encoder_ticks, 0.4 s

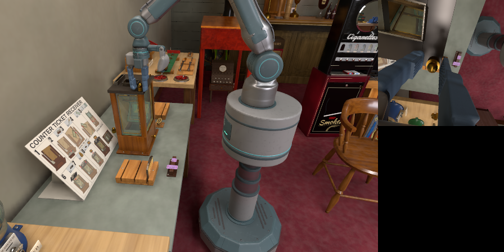R joints 0 25 105 0 50 -78, 554 1 363, 1 1 -100, -98 21 0, 35. Torso joints 243. Base. Camera 414 949 743, -6 -85 -52, -100 5 2
2048,2329,3243,2053,2614,1161,35,243,0,0,2048

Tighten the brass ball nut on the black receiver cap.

2058,2336,3230,2049,2623,688,35,243,0,0,2048
